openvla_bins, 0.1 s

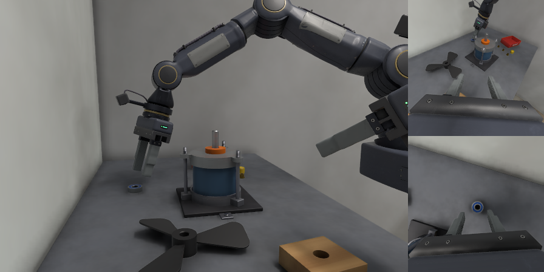R -145 76 705, -25 97 -2, -55 -12 83, 52. L 188 11 427, -64 45 63, 65 -12 75, 56. Base. Camera 235, -1 -99 -15

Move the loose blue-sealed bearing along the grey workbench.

127 130 128 128 128 128 120 128 128 128 128 128 128 129 128 128 128
